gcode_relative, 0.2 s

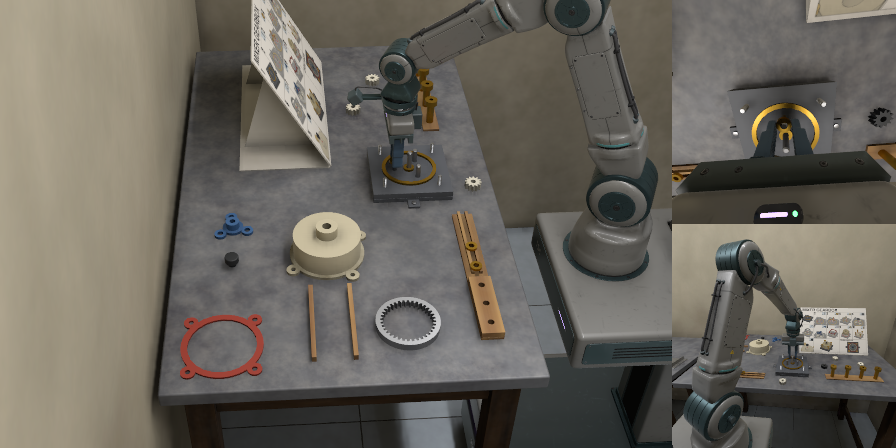R 457 -194 54, 0 0 -100, 1 -100 0, 21. Base. Camera 657 1277 1161, -4 -75 -66, -100 5 0

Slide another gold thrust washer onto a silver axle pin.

G91 G1 X0.0 Y0.0 Z-4.1 A0.0 B0.0 C0.0 S17.0
